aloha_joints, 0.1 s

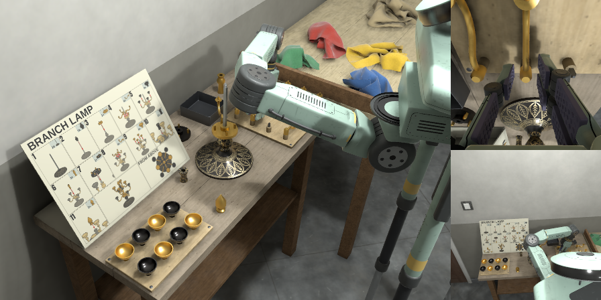R joints -9 108 94 104 78 96 18, 606 -284 47, 10 24 -97, -93 36 0, 29. Torso joints 609. Base. Camera 405 1016 981, 17 -75 -64, -97 -24 2
[-0.150, 1.886, 1.647, 1.814, 1.362, 1.672, 0.309, 0.24, 0.609, 0.000, 0.000, 0.000]

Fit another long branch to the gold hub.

[-0.155, 1.879, 1.656, 1.822, 1.371, 1.662, 0.308, 0.24, 0.609, 0.000, 0.000, 0.000]
